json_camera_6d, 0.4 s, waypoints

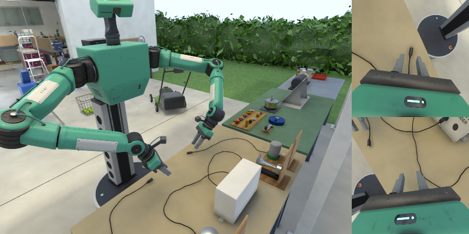R -42 232 864, 55 63 55, 38 40 -84, 34. L 108 154 1104, -52 82 25, -26 -43 87, 34. Base. Camera 696, -2 -89 -45
{"right": {"position": [-0.042, 0.232, 0.864], "rotation": [0.743, -0.669, 0.014, 0.377, 0.401, -0.835], "gripper": 0.034}, "left": {"position": [0.108, 0.154, 1.104], "rotation": [-0.815, -0.381, -0.436, -0.263, -0.427, 0.865], "gripper": 0.034}, "base": [0.000, 0.000, 0.000]}

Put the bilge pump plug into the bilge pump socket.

{"right": {"position": [-0.134, 0.247, 0.861], "rotation": [0.587, -0.768, 0.254, 0.689, 0.309, -0.656], "gripper": 0.034}, "left": {"position": [0.108, 0.154, 1.104], "rotation": [-0.815, -0.381, -0.436, -0.263, -0.427, 0.865], "gripper": 0.034}, "base": [0.000, 0.000, 0.000]}
